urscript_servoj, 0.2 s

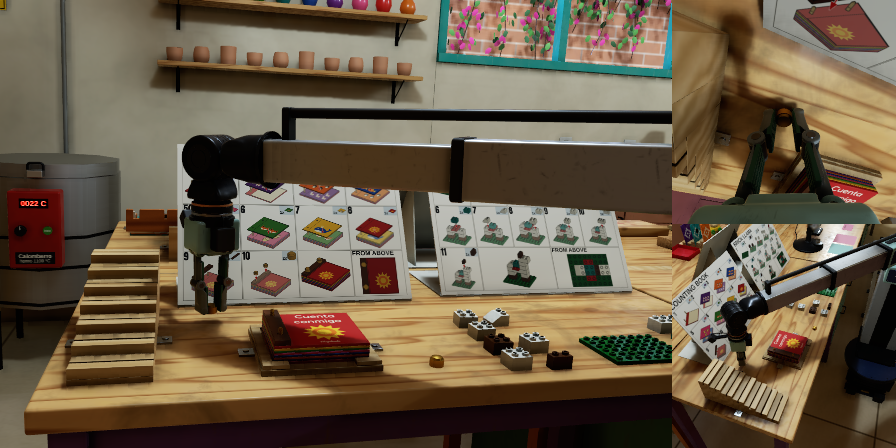R joints 37 88 256 255 0 -88 -151, 823 -586 893, 0 0 -100, -91 -41 0, 19. Torso joints 666. Camera 870 413 1202, -23 -96 -17, -97 23 5
servoj([0.6491, 1.5346, 0.256, 0.255, 0.0000, -1.5360, -2.6392])
rq_move(205)
set_torso([0.666])

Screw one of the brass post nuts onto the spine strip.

servoj([0.6467, 1.5849, 0.249, 0.249, -0.0001, -1.5865, -2.6804])
rq_move(234)
